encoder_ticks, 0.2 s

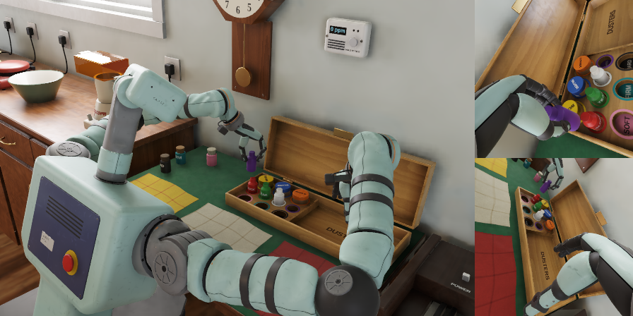R joints 5 102 43 108 146 -89 9, 481 -350 202, 0 0 -100, 70 72 0, 81, tips 13 -10 103, 18 89 104, 3 90 105. L joints 104 53 -58 95 100 -84 54, 632 46 131, 0 0 -100, -79 61 0, 23, tips 13 -21 104, 18 -57 105, 3 -58 106. Torso joints 80. Base. Camera -282 -744 733, 66 61 -45, 68 -73 0
2100,3208,2540,3276,3706,1040,2153,81,13,-10,103,18,89,104,3,90,105,3232,2647,1388,3131,3190,1087,2661,23,13,-21,104,18,-57,105,3,-58,106,80,0,0,2048

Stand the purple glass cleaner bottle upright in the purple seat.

2100,3207,2540,3276,3707,1041,2153,81,13,-10,103,18,89,104,3,90,105,3252,2580,1382,3086,3188,1090,2634,8,13,-31,102,17,-53,104,3,-54,104,80,0,0,2048
